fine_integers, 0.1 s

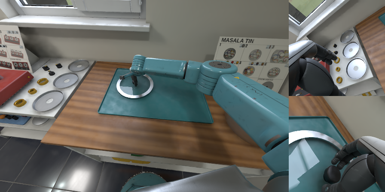R 666 -54 41, 5 -1 -100, 100 4 5, 44, tips 15 18 124, 24 76 125, 6 76 125. L 387 416 398, 0 0 -100, -100 0 0, 96, tips 15 12 123, 21 -106 124, 4 -106 125. Base. Head -11 50. Camera 169 -15 493, 62 -13 -77, -20 -98 0
66647,-5382,4066,21419,22393,448,4361,1503,1755,12441,2360,7619,12518,646,7614,12521,38674,41552,39822,-22194,22222,-21,9600,1512,1195,12310,2121,-10564,12425,406,-10618,12530,0,0,0,-1994,8808

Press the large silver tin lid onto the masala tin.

66649,-5382,3666,21415,22387,457,3412,1500,2221,12440,2361,7140,12518,647,7160,12521,38672,41552,39822,-22194,22221,-19,9600,1511,1195,12310,2121,-10564,12425,405,-10618,12530,-6,-17,-3,-1991,8808
